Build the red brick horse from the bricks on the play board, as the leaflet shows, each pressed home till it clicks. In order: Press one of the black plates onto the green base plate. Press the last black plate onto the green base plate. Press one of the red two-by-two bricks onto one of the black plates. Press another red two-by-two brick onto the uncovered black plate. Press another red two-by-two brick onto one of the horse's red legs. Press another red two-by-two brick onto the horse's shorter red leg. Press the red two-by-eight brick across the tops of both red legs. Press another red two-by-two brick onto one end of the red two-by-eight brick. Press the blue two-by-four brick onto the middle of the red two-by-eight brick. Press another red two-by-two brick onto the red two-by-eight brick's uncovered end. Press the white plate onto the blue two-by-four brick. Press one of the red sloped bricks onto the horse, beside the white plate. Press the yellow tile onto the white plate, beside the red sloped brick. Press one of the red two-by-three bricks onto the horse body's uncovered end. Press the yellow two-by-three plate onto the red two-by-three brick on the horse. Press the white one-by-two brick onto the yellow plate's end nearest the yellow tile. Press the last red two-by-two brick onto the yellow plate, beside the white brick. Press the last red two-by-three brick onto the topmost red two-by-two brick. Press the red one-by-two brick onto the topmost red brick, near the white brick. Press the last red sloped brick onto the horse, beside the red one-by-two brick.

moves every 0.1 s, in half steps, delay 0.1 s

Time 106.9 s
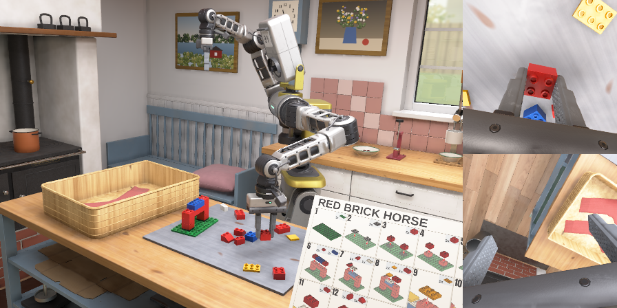C514 R474523714500600500506500400110e526492759 L527635549500600500401500488030e588559577

L409480556500528500500
L409478556502528500500
L409478556502528502500
L409480556500528502500
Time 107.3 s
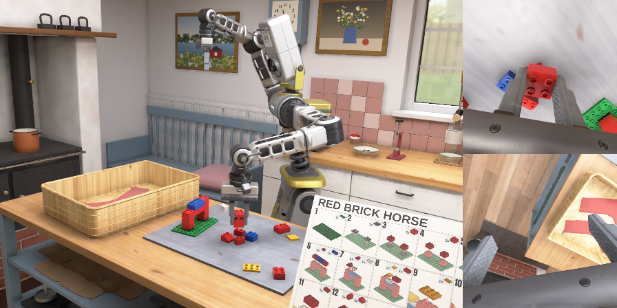C514 R474523714500600500506500400110e526492759 L507631561501600500400501509030e574559574

L407480556500528500500
L409480556500528500500
L409478556500526500500
Re500500498 L413480554500526500500e414492512
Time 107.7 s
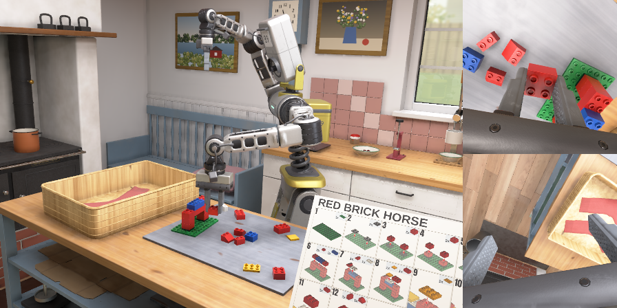C514 R474523714500600500506500400110e526492759 L487626573500600500404500529030e556560575

L417482548500524502500
L433490539500520502500
L457506527500512500500
L476512516
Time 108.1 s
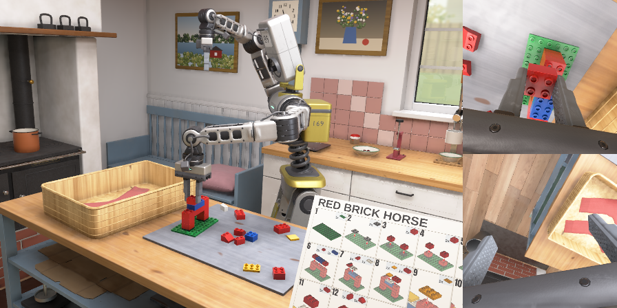C514 R474523714500600500506500400110e526492759 L471624583500600500410500544030e542559578

L490510506
hold
hold
L500516500
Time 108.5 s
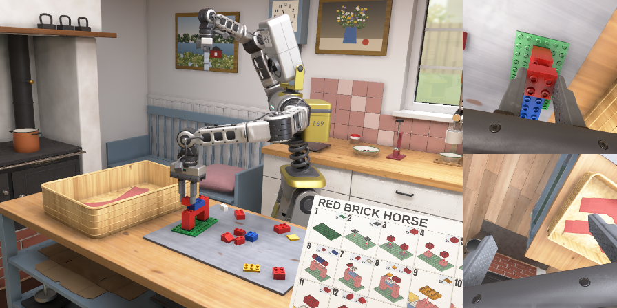C514 R475523714500600500506500400110e526492759 L469625584500600500411500545030e540559578

L502532500502500500500
L504530500514500504500
L504516498524500508500
L504508498518500506500
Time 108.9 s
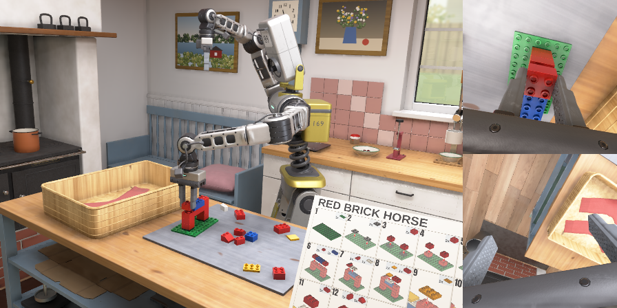C514 R474523714500600500506500400110e526492759 L470630584498600506411495545030e542561578

L500506500
L498504504
L498502506
hold
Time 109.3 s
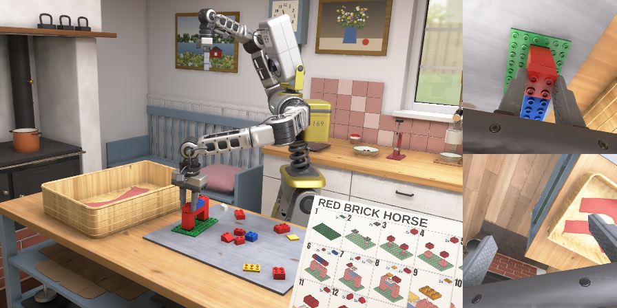C514 R474523714500600500506500400110e526492759 L470631584496599512411491544030e542561578

L500502504
L500502504492500498500
L498502504484500496500
L498502502484500496500
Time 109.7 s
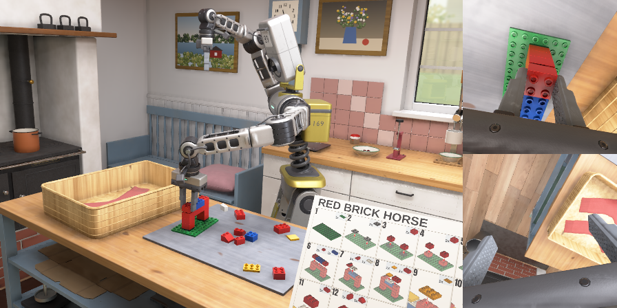C514 R475523714500600500506500400110e526492759 L470631585497600508411494545030e541561578

L500504498488500496500
L502514498492500496500
L504522496496500496500
L504522496
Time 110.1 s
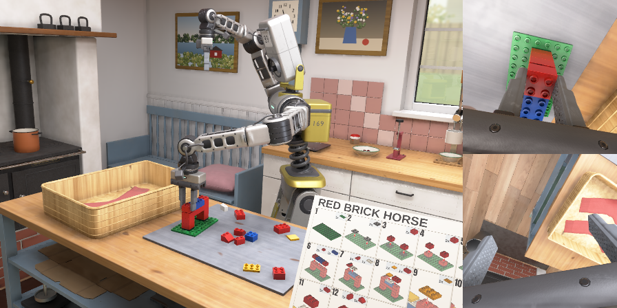C514 R475522715500600500506500400110e526492759 L470632585500600500411500545030e539561579

hold
L504510496
L502504498502500500500
L502502498
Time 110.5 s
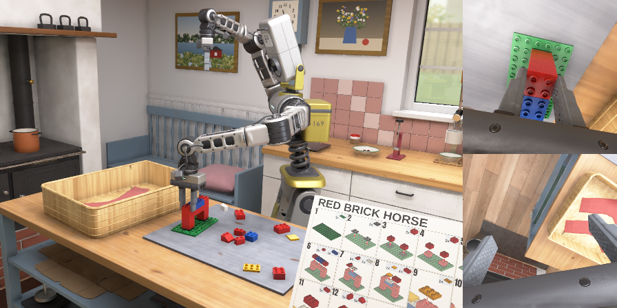C514 R475523714500600500506500400110e526492759 L470632585500600499411500545030e540561579

hold
hold
hold
L500502498500500500534
hold
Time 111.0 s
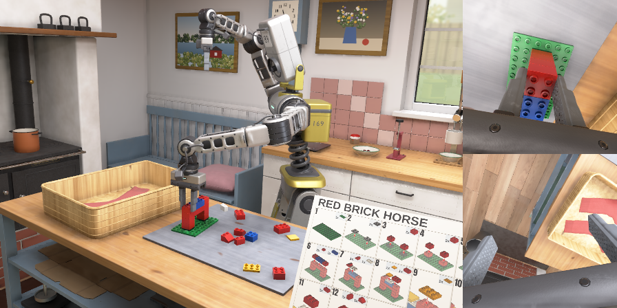C514 R475523714500600500506500400110e526492759 L470632585500600500411500545030e540561579

L500502500
hold
L500486502
L500462500
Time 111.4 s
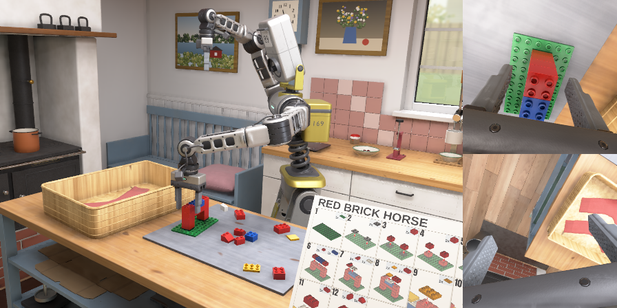C514 R474523714500600500506500400110e526492759 L470632585500600500411500545064e540561579

L516446498500496500500
L546444497500490500500
L576462493500486500500
L598490492500482500500
